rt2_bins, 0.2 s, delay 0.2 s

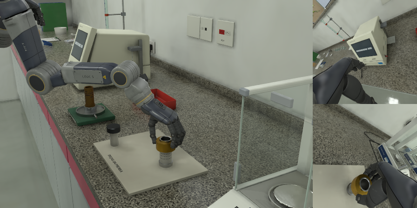R 219 -672 93, -2 -1 -100, 29 -96 0, 51, tips 15 15 125, 21 81 125, 4 80 125, -12 74 122, -28 76 109. L 492 141 370, 0 0 -100, -100 0 0, 96, tips 15 12 123, 21 -106 124, 4 -106 125, -13 -107 122, -28 -104 102. Base. Camera -598 -1092 550, 82 45 -35, 48 -88 -1

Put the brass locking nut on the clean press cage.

0 128 128 114 128 128 128 159 128 128 128 128 127 128 128 128 128 128 128 128 128 128 128 128 128 128 128 128 128 0 128 128 128 128 128 128 128 128 128 128 128 128 128 128 128 128 128 128
